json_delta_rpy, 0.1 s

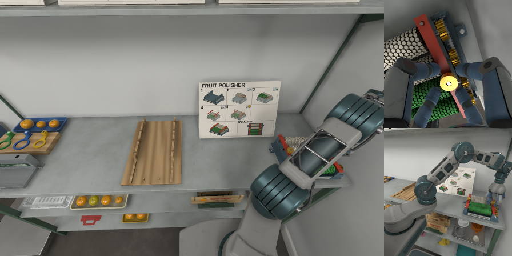R 442 -501 92, 0 0 -100, -94 -35 0, 43, tips 0 -31 157, 31 0 157, 0 32 157, -31 0 157. Base. Camera 20 159 720, 68 -4 -73, -5 -100 0

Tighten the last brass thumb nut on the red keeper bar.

{}
